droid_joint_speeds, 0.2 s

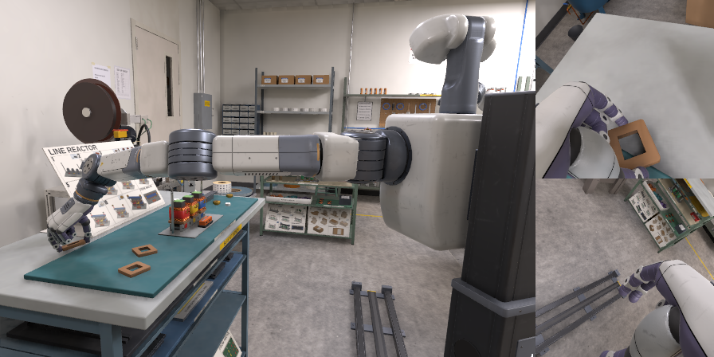R joints 100 81 -68 118 84 -88 37, 468 -368 1125, 0 -1 -100, 100 0 0, 66, tips 15 6 125, 24 87 126, 6 87 126, -9 40 66, -21 39 60. L joints 93 81 -110 45 76 -59 89, 417 856 888, 31 -6 -95, 34 -93 17, 34, tips 15 -11 124, 15 -76 125, 7 -45 63, -10 -41 57, -22 -41 51. Torso joints 649. Base. Camera -536 614 1223, 94 -29 -18, -30 -96 2

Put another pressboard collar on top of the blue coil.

[0.00, -0.01, 0.00, -0.01, 0.00, 0.00, 0.00, 0.31, 0.000, 0.000, 0.000, 0.000, 0.000, 0.000, 0.000, 0.000, 0.000, 0.000, 0.000, 0.000, 0.000, 0.000, 0.000, 0.30, 0.27, 0.17, 0.82, -0.54, -0.26, 0.21, 0.80, 0.000, 0.000, 0.000, 0.000, 0.000, 0.000, 0.000, 0.000, 0.000, -0.001, -0.005, -0.005, 0.000, 0.000, 0.000, 0.000, 0.000, 0.000, 0.00]
